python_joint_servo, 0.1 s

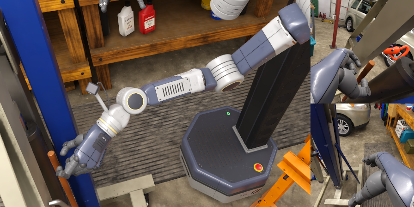R joints -56 80 75 115 -36 -97 -16, 511 -78 1151, 12 63 -76, 97 -25 -5, 96, tips 15 -12 123, 21 106 124, 4 106 125, -13 107 122, -28 104 102. L joints -12 44 27 55 120 31 -74, 772 307 1003, 84 -12 -52, -24 -96 -17, 19, tips 17 -23 107, 17 -71 107, 6 -43 75, -10 -40 66, -21 -39 59. Torso joints 647. Camera 639 697 1658, -18 -60 -78, -96 28 0
right.servo_j([-0.972, 1.402, 1.310, 1.999, -0.630, -1.701, -0.280])
right.gripper.move(0.096)
right.move_thumb(0.015, -0.012, 0.123)
right.move_index(0.021, 0.106, 0.124)
right.move_middle(0.004, 0.106, 0.125)
right.move_ring(-0.013, 0.107, 0.122)
right.move_little(-0.028, 0.104, 0.102)
left.servo_j([-0.215, 0.761, 0.467, 0.959, 2.091, 0.543, -1.299])
left.gripper.move(0.019)
left.move_thumb(0.017, -0.023, 0.107)
left.move_index(0.017, -0.071, 0.107)
left.move_middle(0.006, -0.043, 0.075)
left.move_ring(-0.010, -0.040, 0.066)
left.move_little(-0.021, -0.039, 0.059)
torso.move(0.647)

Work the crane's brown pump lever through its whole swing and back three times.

left.servo_j([-0.259, 0.609, 0.488, 1.171, 2.182, 0.523, -1.336])
left.move_ring(-0.010, -0.040, 0.067)
left.move_little(-0.021, -0.039, 0.060)
